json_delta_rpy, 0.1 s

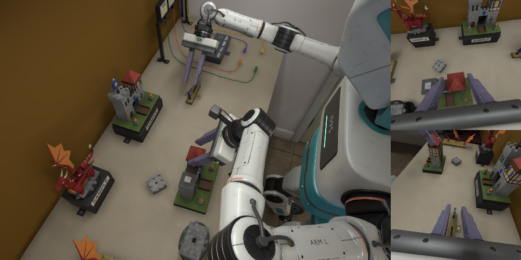R 592 -225 951, 3 72 -70, 100 -4 0, 29. L 466 86 995, 57 2 -82, 3 -100 -1, 64. Base. Camera 349 447 1715, 17 -51 -84, -95 -31 0

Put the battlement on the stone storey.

{"left": {"position": {"x": -1.6, "y": -1.2, "z": 13.8}, "rotation": {"roll": 0.0, "pitch": 0.2, "yaw": -0.3}}}
